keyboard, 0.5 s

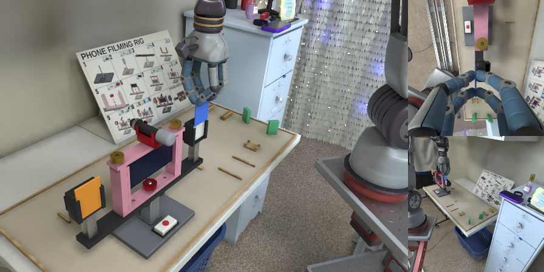R 20 322 692, 0 100 0, -81 0 59, 0, tips 19 -7 146, 18 6 146, -18 5 146, -18 -7 146. Base. Camera 1429, 4 52 85, 100 -7 0

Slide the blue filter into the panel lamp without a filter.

> a1 f2 w1 thumb 0 1 -1 ring 0 -1 1
